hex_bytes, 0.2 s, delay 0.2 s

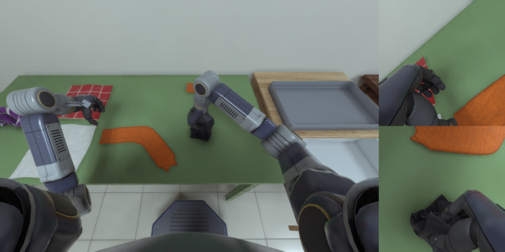R 67 552 360, 52 85 1, -85 52 -2, 9, tips 16 30 125, 21 54 127, 2 53 126, -12 50 120, -28 49 109. L -374 478 369, 0 100 0, 0 0 -100, 53, tips 15 -13 125, 21 -81 126, 4 -81 125, -13 -81 122, -27 -83 109. Base. Head 0 56. Camera 1410, 0 83 56, 100 0 0

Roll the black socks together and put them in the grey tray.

80586A7EF98B7DB7DEFFF800800800800800800800800800800800800800800800800800800800800800734800800800800800800800800800800800800800800800800800800800800
